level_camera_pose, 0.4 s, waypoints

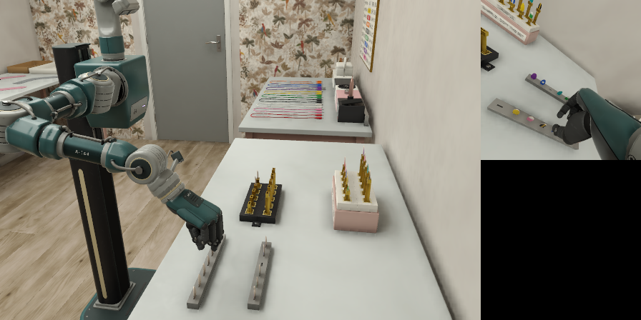R -82 502 722, 5 100 -1, 96 -5 -27, 6, tips 14 32 125, 15 61 126, 6 44 74, -10 40 66, -21 39 60. Base. Camera 579, -1 39 92, 100 2 0
R479625431505600499596495473006t500500500i500500500m500500500r500500500l500500500 B500500500

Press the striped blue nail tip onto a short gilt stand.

R477629424504600499596495473006i500501500m500500499l499500499
